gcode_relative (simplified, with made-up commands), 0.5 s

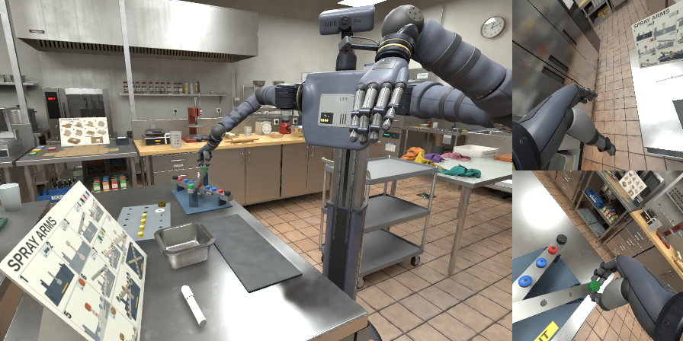R 112 -694 1027, 0 1 -100, -11 -99 -1, 16, tips 14 32 124, 24 64 125, 6 63 124, -10 42 57, -22 42 52. L 562 238 1328, 0 0 -100, -100 0 0, 96, tips 15 12 123, 21 -106 124, 4 -106 125, -13 -107 122, -28 -104 102. Base. Camera 1100 383 1392, -77 -58 -26, -60 80 1

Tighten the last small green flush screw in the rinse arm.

T1 G91 G1 X0.3 Y0.0 Z-0.4 A-0.2 B0.0 C-22.5 S0.0
T1 M100 (thumb) 0.8 1.1 -0.5
T1 M100 (index) -0.3 -0.9 -0.2
T1 M100 (middle) -0.9 -1.2 -0.4
T1 M100 (ring) 0.1 0.9 -1.3
